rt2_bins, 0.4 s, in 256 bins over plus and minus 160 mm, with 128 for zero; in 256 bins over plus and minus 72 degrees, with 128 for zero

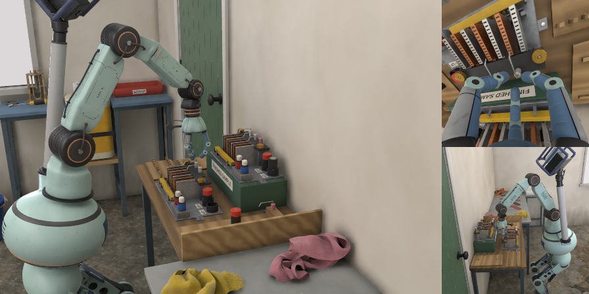R 413 114 118, 0 -14 -99, 75 65 -9, 26, tips 0 -21 147, 18 11 147, -19 10 146. Base. Camera -87 -1645 782, 31 89 -33, 94 -33 -1

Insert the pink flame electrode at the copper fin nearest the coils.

0 130 125 145 128 128 128 190 128 125 128 132 130 128 125 130 129 128 128 128
